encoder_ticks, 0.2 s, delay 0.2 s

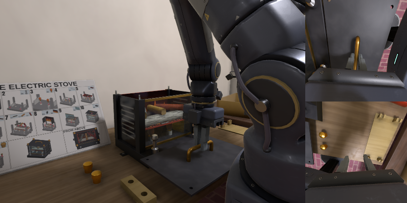R joints -10 12 -25 129 -24 37 -11, 320 -288 133, 0 0 -100, 28 -96 0, 45. L joints -15 37 17 130 -51 36 -13, 300 64 85, 0 0 -100, -100 1 0, 11. Torso joints 489. Base. Camera -1 492 311, 77 -62 -18, -63 -78 -1
1938,2184,1768,3518,1769,2470,1919,45,1879,2473,2239,3526,1463,2460,1895,11,489,0,0,2048

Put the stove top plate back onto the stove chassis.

1938,2185,1768,3518,1769,2469,1919,45,1930,2300,2371,3463,1675,2661,1721,0,489,0,0,2048
